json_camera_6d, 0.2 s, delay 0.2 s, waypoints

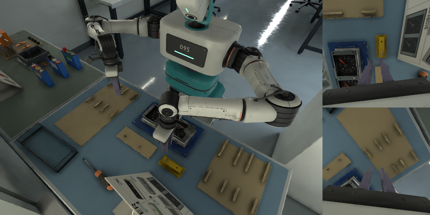R -216 -86 893, 0 65 76, -15 -75 64, 28. L 22 157 732, -1 65 76, -50 66 -57, 25. Base. Camera 748, 1 -65 -76
{"right": {"position": [-0.216, -0.086, 0.893], "rotation": [-0.988, 0.113, -0.101, -0.151, -0.751, 0.643], "gripper": 0.028}, "left": {"position": [0.022, 0.157, 0.732], "rotation": [0.869, 0.382, -0.315, -0.495, 0.660, -0.566], "gripper": 0.025}, "base": [0.000, 0.000, 0.000]}

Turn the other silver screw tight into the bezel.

{"right": {"position": [-0.217, -0.087, 0.892], "rotation": [-0.987, 0.115, -0.111, -0.159, -0.749, 0.643], "gripper": 0.028}, "left": {"position": [0.024, 0.187, 0.721], "rotation": [0.984, -0.131, 0.123, 0.180, 0.751, -0.635], "gripper": 0.025}, "base": [0.000, 0.000, 0.000]}
